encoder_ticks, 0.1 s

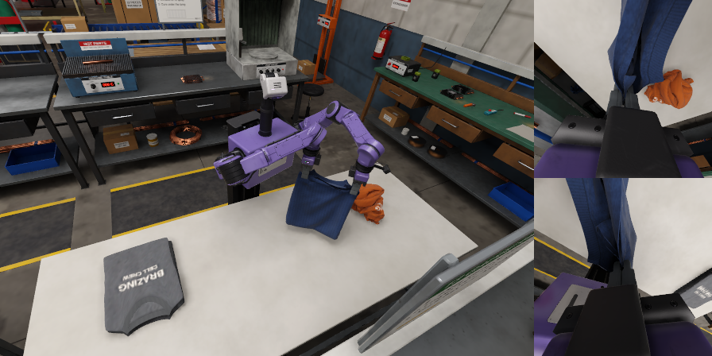R joints 129 27 91 102 -7 -125 91, 366 -38 1186, 0 1 -100, 52 -85 -1, 5. L joints 141 5 44 63 116 108 32, 552 72 1171, 1 0 -100, -52 85 0, 8. Torso joints 728. Base. Camera 847 -749 1909, -53 52 -67, 66 75 7
3518,2359,3086,3207,1964,625,3085,5,3655,2110,2549,2768,3366,3282,2409,8,728,0,0,2048

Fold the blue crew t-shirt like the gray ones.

3505,2386,3103,3207,1983,581,3004,0,3692,2135,2541,2818,3377,3276,2511,7,728,0,0,2048
